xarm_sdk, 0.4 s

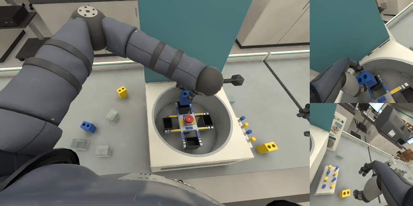R 378 -422 276, -1 0 -100, 99 -16 -1, 50, tips 15 14 124, 24 79 125, 6 79 125, -10 40 66, -21 39 60. L 461 -51 220, 0 0 -100, -95 -30 0, 27, tips 15 -25 124, 24 -67 126, 7 -67 125, -10 -43 56, -22 -41 51. Base. Camera 118 14 665, 51 11 -85, 21 -98 0
right.set_servo_cartesian([377.8, -422.0, 276.4, -179.7, 0.0, 81.0])
right.set_gripper_position(445)
right.move_thumb(15.0, 14.1, 124.3)
right.move_index(24.0, 79.3, 125.4)
right.move_middle(6.5, 79.3, 124.9)
right.move_ring(-9.9, 40.3, 66.2)
right.move_little(-21.0, 38.8, 59.8)
left.set_servo_cartesian([461.4, -50.9, 219.7, 179.9, -0.1, -72.6])
left.set_gripper_position(240)
left.move_thumb(14.9, -24.7, 124.1)
left.move_index(23.8, -66.8, 125.5)
left.move_middle(6.8, -66.8, 125.2)
left.move_ring(-10.2, -43.4, 55.7)
left.move_little(-21.9, -41.5, 51.3)
base.move(0.0, 0.0, 0.0)

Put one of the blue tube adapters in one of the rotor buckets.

right.set_servo_cartesian([377.5, -422.4, 276.3, -179.7, 0.0, 81.0])
right.set_gripper_position(447)
right.move_thumb(15.1, 14.0, 124.3)
right.move_index(24.0, 79.8, 125.4)
right.move_middle(6.5, 78.8, 124.9)
right.move_ring(-9.9, 40.4, 66.2)
right.move_little(-20.8, 38.7, 59.8)
left.set_servo_cartesian([461.5, -50.7, 210.1, 180.0, -0.2, -72.5])
left.set_gripper_position(109)
left.move_thumb(17.1, -49.7, 116.1)
left.move_index(21.7, -54.5, 121.6)
left.move_middle(6.0, -53.9, 120.2)
left.move_ring(-10.5, -42.8, 55.8)
left.move_little(-21.1, -40.6, 52.2)
